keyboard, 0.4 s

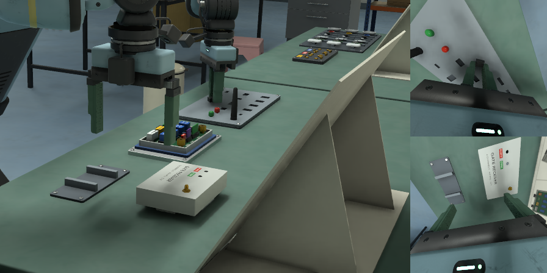R -92 298 959, 1 100 0, 92 -1 -38, 109. L 42 384 1529, 0 100 0, -32 0 95, 17. Base. Camera 412, 1 30 95, 100 -5 0

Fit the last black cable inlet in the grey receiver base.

L> a8 r25 s18 q8 x17
